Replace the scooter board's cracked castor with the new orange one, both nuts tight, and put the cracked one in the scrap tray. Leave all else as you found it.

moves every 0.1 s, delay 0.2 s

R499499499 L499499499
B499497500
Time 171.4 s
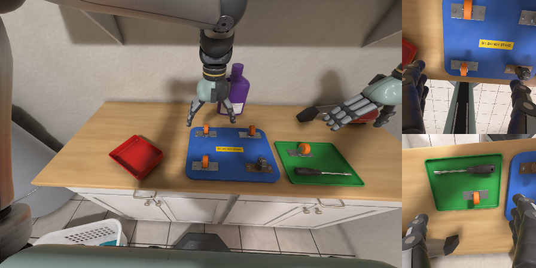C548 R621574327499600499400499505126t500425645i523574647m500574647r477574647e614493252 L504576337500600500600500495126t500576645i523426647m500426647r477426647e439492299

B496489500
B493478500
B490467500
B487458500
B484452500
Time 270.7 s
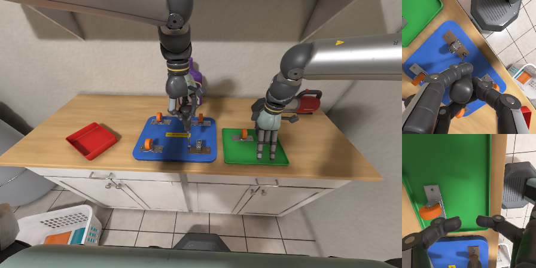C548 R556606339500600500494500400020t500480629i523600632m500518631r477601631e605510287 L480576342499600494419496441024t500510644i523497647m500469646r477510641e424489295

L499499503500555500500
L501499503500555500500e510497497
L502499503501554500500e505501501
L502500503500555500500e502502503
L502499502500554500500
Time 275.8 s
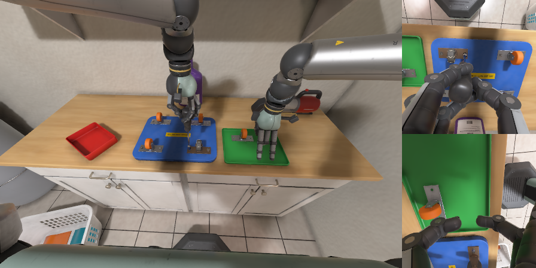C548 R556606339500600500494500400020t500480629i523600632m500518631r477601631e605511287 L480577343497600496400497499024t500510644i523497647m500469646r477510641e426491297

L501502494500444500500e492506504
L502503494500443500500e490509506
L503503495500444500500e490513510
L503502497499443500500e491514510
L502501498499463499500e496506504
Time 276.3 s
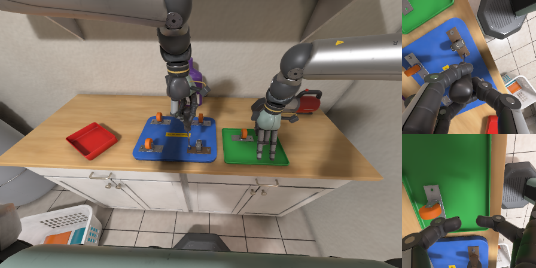C548 R556606339500600500494500400020t500480629i523600632m500518631r477601631e605511287 L481577341502600496451497413024t500510644i523497647m500469646r477510641e421494299

L500500499500491500500e502495496
L499498498500504500500
L499496498
L498496499500513500500
L497497500500528500500e509492495
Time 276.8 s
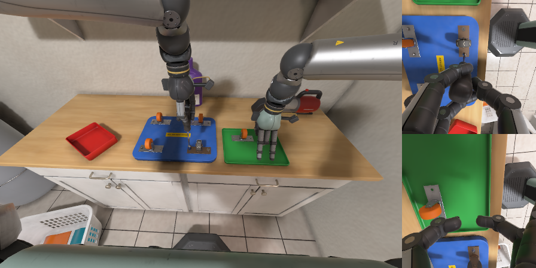C548 R556606339500600500494500400020t500480629i523600632m500518631r477601631e605510287 L482576340504600496486497401024t500510644i523497647m500469646r477510641e419495299

L496498500500542500500
L496498501500550500500
L496499502500553500500
L497499503500554500500
L498499504500555500500
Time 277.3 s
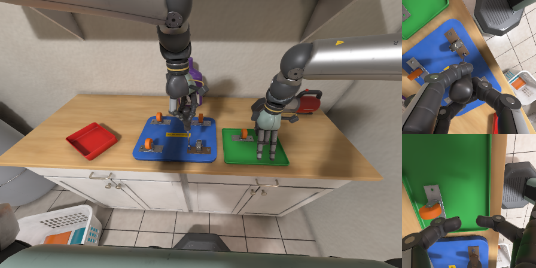C548 R556606339500600500494500400020t500480629i523600632m500518631r477601631e605510287 L481575341500600494427496431024t500510644i523497647m500469646r477510641e422491296

L499499504500554500500e517489490
L499499503501554500500e513492493
L500499502501554500500e508498498
L501499503500555500500e506501501
L502499503500555500500e505501502
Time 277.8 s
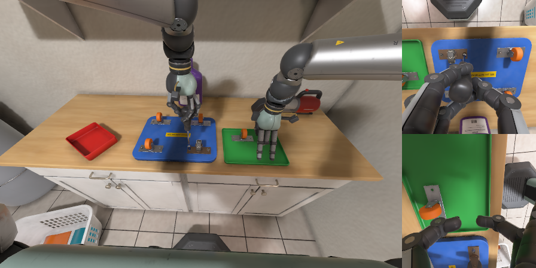C548 R556606339500600500494500400020t500480629i523600632m500518631r477601631e605510287 L480575344495600497403496526024t500510644i523497647m500469646r477509641e429485291

L503499502500555500500
L504500501500556500500e502501501
L504499500500555500500e501501501
L503499499500555500500e498501501
L503499498500555500500
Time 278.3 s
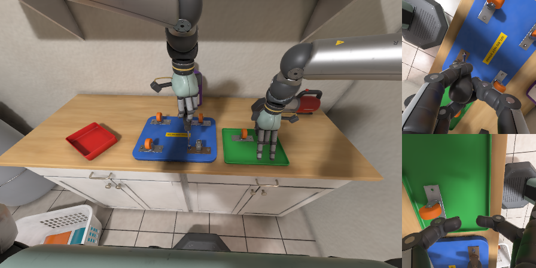C548 R556606339500600500494500400020t500480629i523600632m500518631r477601631e605510287 L482575346495600502472497596024t500510644i523497647m500469646r477509641e431485291

L504499497500554500500e496500500
L503499496500555500500e496500499
L503499495500555500500e494501501
L502499495500554500500e494500499
L501499495500555500500e493501501
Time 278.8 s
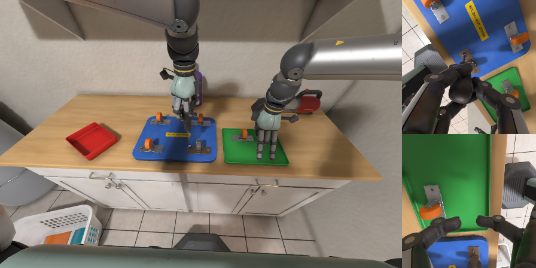C548 R556606339500600500494500400020t500480629i523600632m500518631r477601631e605510287 L484576345499600505568497573024t500510644i523497647m500469646r477509641e429484290

L500499494500554500500e494500499
L499499494500554500500e494501499
L498498494500555500500e494503501
L497499494500555500500e494504503
L497499496500539500500e496504504
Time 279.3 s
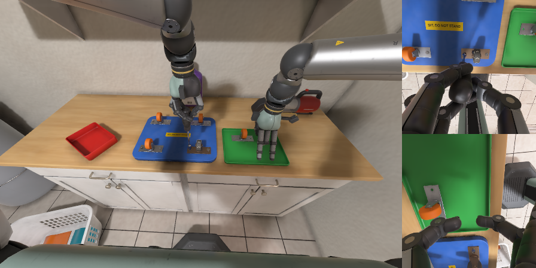C548 R556606339500600500494500400020t500480629i523600632m500518631r477601631e605510287 L485575342504600503598497480024t500510644i523497647m500469646r477509641e426484289

L499499498500516500500
hold
hold
hold
Lt500486494i500501499
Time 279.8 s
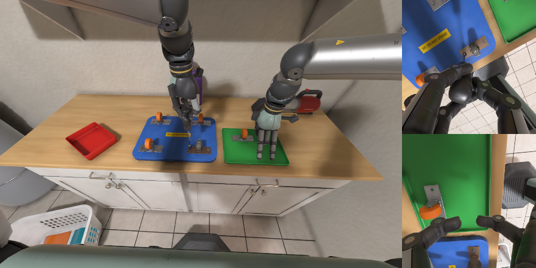C548 R556606339500600500494500400020t500480629i523600632m500518631r477601631e605510287 L485575341505600501579497438024t500510644i523497647m500469646r477509641e424485290

hold
L498500499
hold
L499501499
L499501499
L499503498
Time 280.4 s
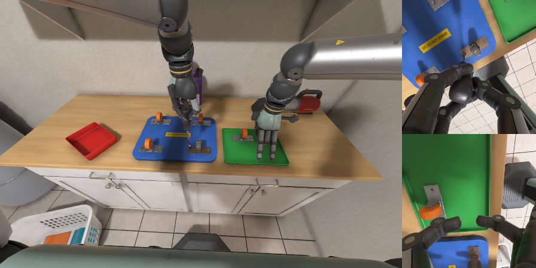C548 R556606339500600500494500400020t500480629i523600632m500518631r477601631e605510287 L485576342505600501579497439024t500510645i523497646m500469646r477509641e423485290

L499504499500497500500
L500503500500487500500
L500503501500474500500
L500503502500458500500
L500503503499447500500
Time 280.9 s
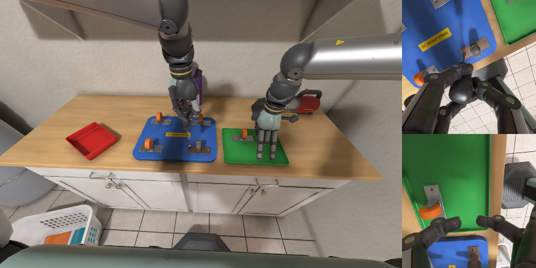C548 R556606339500600500494500400020t500480629i523600632m500518631r477601631e605510287 L485576342505600502584497445024t500510644i523497646m500469646r477510641e423486291

L499503504499444500500
L498503504500443500500t500485493i500499501r500501500e504510512
L497503504500442500500e504509511
L497503502500443500500e505508510
L495503502500441500500i500501500e507504505
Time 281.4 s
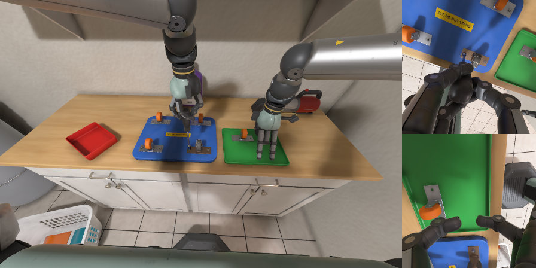C548 R556606339500600500494500400020t500480629i523600632m500518631r477601631e605510287 L485576344501600505594497534024t500510644i523497646m500469646r477510641e423490296

L495503502500441500500e508500502
L494503501500443500500e507501502
L494503500500443500500e506500501
L493503498500443500500e504502502
L493503497500442500500e503501502
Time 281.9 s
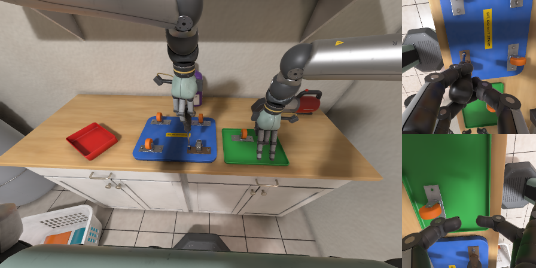C548 R556606339500600500494500400020t500480629i523600632m500518631r477601631e605511287 L483577346497600504515497599024t500510644i523497647m500469646r477510641e426491298

L494503496500442500500e502502502
L495503496500443500500e500502502
L495503495500442500500e499502502
L496503494499442500500e496504503
L497503494499442500500e495504503
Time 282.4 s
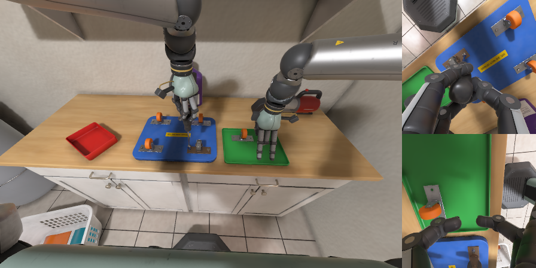C548 R556606339500600500494500400020t500480629i523600632m500518631r477601631e605510287 L481576345496600499421497561024t500510644i523497647m500469646r477510641e426491297

L498503494500444500500e494505504
L500503494500443500500e492506505
L501503494500443500500e493505503
L501503494499443500500e492507505
L502503495499443500500e491512509
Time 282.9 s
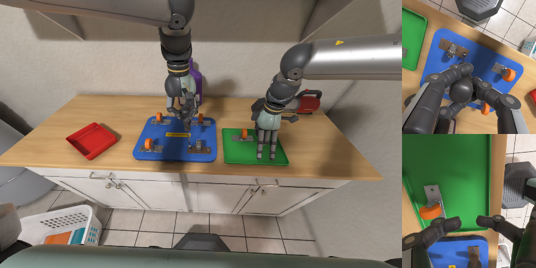C548 R556606340500600500494500400020t500480629i523600632m500518631r477601631e605510287 L480576343499600496408497461024t500510644i523497647m500469646r477510641e423492298

L503503496500444500500e494508505
L503503497500448500500e496504502
L501501497
L499499498499497500500
L499498499
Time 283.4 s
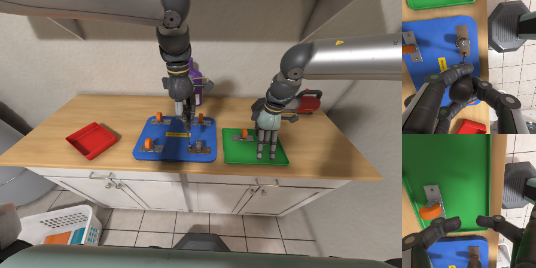C548 R556606339500600500494500400020t500480629i523600632m500518631r477601631e605510287 L482576341503600497484498401024t500510644i523497647m500469646r477510641e419494299

L499496499500505500500
L498496499500517500500
L497497499500533500500
L496498500500544500500e510490493
L496499502500551500500e512488491
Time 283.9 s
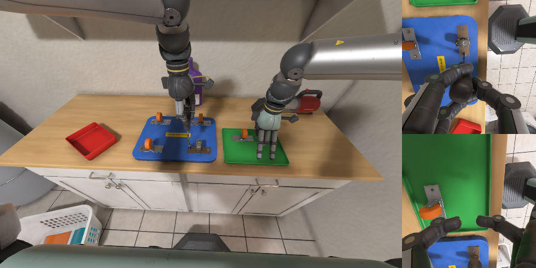C548 R556606339500600500494500400020t500480629i523600632m500518631r477601631e605510287 L482575341503600496476497403024t500510644i523497647m500469646r477510641e420493298

L496499503500555500500e512492494
L497499503500555500500e512493495
L498499503500555500500
L498499504500556500500
L500499504500554500500
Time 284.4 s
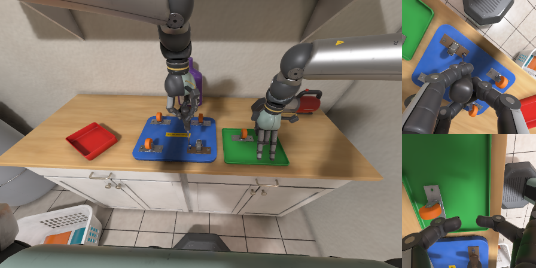C548 R556606339500600500494500400020t500480629i523600632m500518631r477601631e605510287 L480575342499600495408497461024t500510644i523497647m500469646r477510641e425488294

L501499503500554500500e509497497
L501499502501554500500e505501501
L502500503500555500500e503502502
L503499502500554500500
L504499501500555500500e502500501
